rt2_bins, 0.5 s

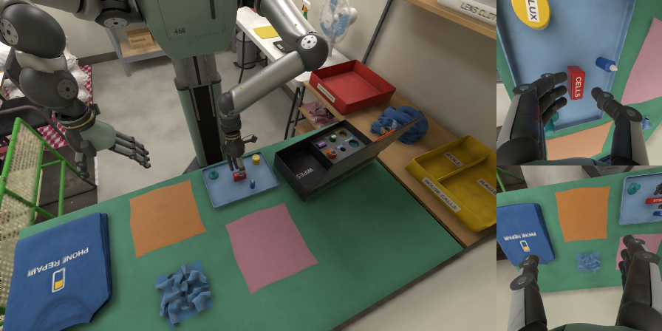R 515 -326 355, 0 0 -100, 0 100 0, 126, tips 0 -75 145, 23 74 147, 0 74 147, -23 74 147. L 442 27 65, 32 1 -95, 95 1 32, 38, tips 0 28 145, 23 -27 146, 0 -27 146, -23 -27 147. Base. Camera 955 -128 820, -55 21 -81, 35 94 0

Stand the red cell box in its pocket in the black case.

0 128 128 128 128 128 128 0 128 128 128 128 128 128 128 128 128 128 128 128 128 129 118 128 127 130 178 128 128 128 128 128 128 128 128 128 128 128 128 128 128 128
